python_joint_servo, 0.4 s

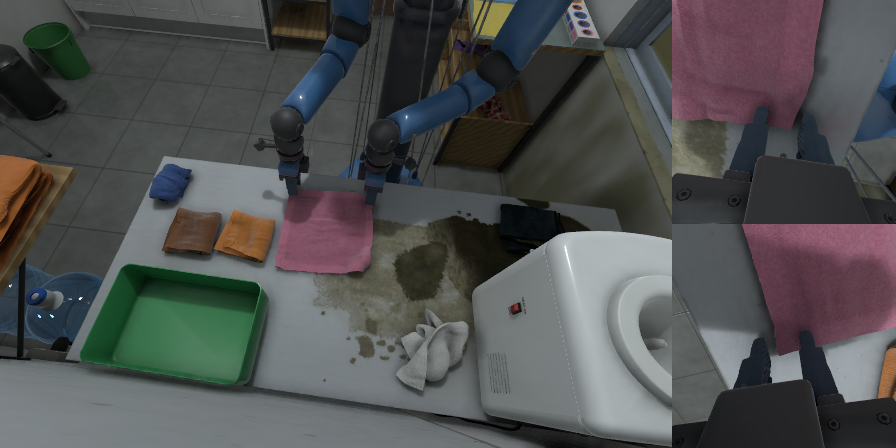R joints 21 -17 103 2 -80 -111, 329 -301 778, 10 0 -99, 99 0 10, 30. L joints -53 2 84 -5 -82 -37, 324 -75 775, 10 0 -99, -99 0 -10, 30. Torso joints 753. Base. Camera 824 -121 1540, -45 -5 -89, -15 99 2
right.servo_j([0.361, -0.302, 1.801, 0.036, -1.403, -1.936])
right.gripper.move(0.030)
left.servo_j([-0.920, 0.038, 1.465, -0.083, -1.439, -0.645])
left.gripper.move(0.030)
torso.move(0.753)
base.move(0.000, 0.000, 0.000)

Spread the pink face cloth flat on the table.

right.servo_j([0.363, -0.308, 1.822, 0.036, -1.419, -1.937])
left.servo_j([-0.927, 0.027, 1.506, -0.083, -1.470, -0.640])
